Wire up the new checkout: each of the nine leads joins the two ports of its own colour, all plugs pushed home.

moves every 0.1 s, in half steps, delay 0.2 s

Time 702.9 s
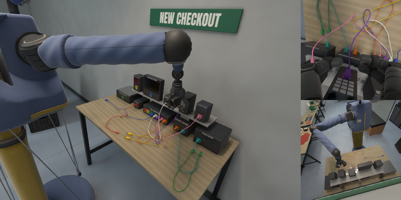C527 R557639492510599498418510557040t500468659i515530660m485531660e522520391

R457506396502502512500e466530399
R461510397499502504500e463536401
R464514394e458540400
R468522393498502501500e453544404
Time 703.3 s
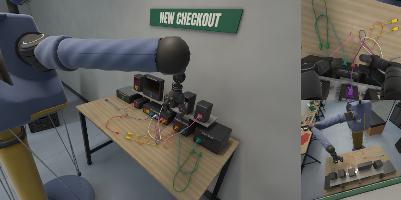C527 R548639471501600500419500558040t500468659i515530660m485531660e515525368

R477528394e451544409
R484538396498502501500
R497546402
R507554407498502501500
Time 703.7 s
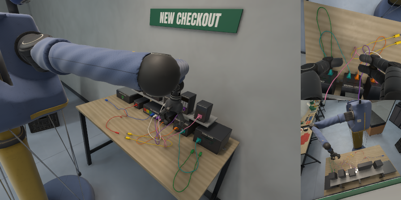C527 R543645447501600500419501559040t500468659i515530660m485531660e504535348

R518562414500502500500
R524568420500502500500
R526574426
R523578431499502498500
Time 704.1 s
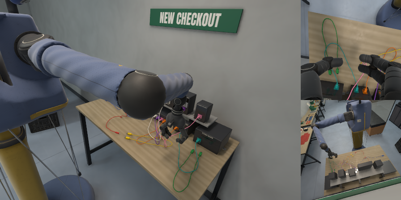C527 R546658428500600500420500560040t500468659i515530660m485531660e496542337

R520578447499502498500
R516574465499502498500
R511562482501502497500
R505548490501502497500
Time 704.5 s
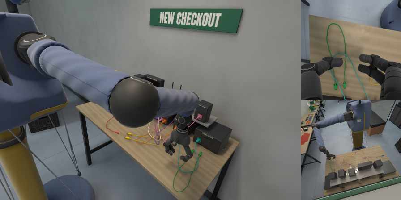C527 R551676414499600499421500561040t500468659i515530660m485531660e495543336

R502530493
R499518498499502498500
R498506501
R498500501502502499500
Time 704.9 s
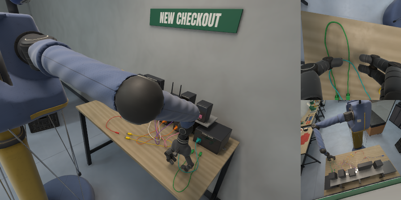C527 R553686412499600499422500562040t500468659i515530660m485531660e497543339

R498498501502502499500
hold
hold
hold
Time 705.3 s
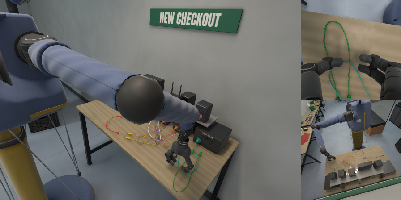C527 R553687412500600500423500563040t500468659i515531660m485531660e497543339

R494506489500492500500t500508500i500492500m500492500
R491518480500484500500t500502499i500499500m500498499
R489524474500482500500t500508497i500493498m500493498
R490522478500482500500t500502500i500495500m500495500
R493518485i500496501m500496501
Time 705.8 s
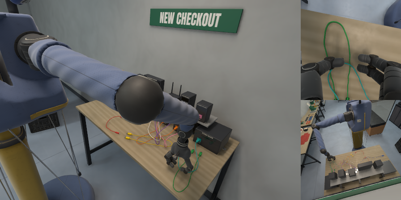C527 R552690409500600500418500557032t500472658i515527660m485527660e497543338

R496518495t500501501i500497501m500496501
R498516501t500503500i500497500m500497500
R496512501i500497500
R496508501t500502499i500498499m500498499
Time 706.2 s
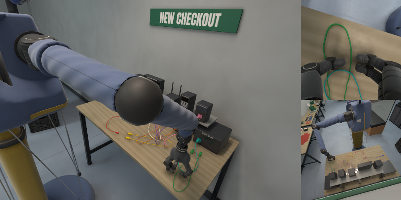C527 R552695407499600499415500552024t500475658i515522660m485522660e498543339

R497504499t500509496i500492497m500492497
R497500499t500501500i500498500m500499500
Rt500505498i500495498m500495498
Rt500497503i500503502m500504502
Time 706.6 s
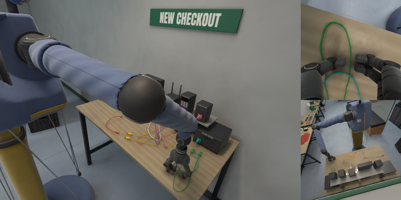C527 R552697407499600499415500552013t500481656i515517658m485517658e498543340

Rt500498502
Rt500501502i500498502m500498502
R497496499t500505501
Ri500495500
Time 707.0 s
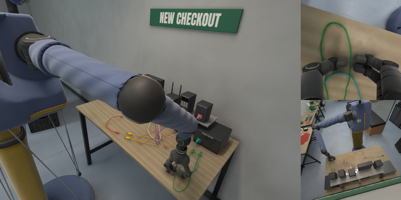C527 R552697407500600500415500552015t500480658i515518660m485518659e498543340

Rt500505500i500495500m500495500
Rt500504500i500495500m500495500
Ri500495500m500495500
Rt500504500i500495500m500495500
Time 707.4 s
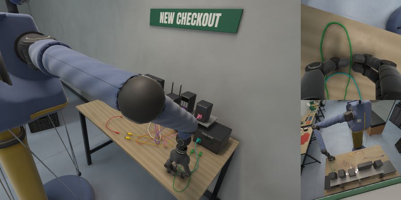C527 R552697407500600500415500552004t500486659i515512660m485513660e498543340

Rt500504500i500496500m500495500
Rt500504500i500495500m500495500
Rt500504500i500495500m500495500
Rt500505500m500495500
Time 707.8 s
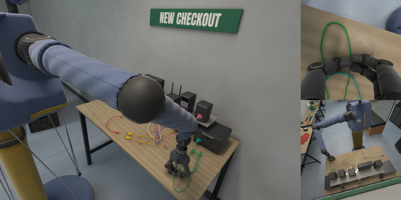C527 R552697407500600500415500552000t500490659i515507660m485508660e498543340

Rt500502499i500498499m500498499
Rt500504496i500496497m500496497
R496496501t500506495i500495496m500494496
R496490499t500506496i500495497
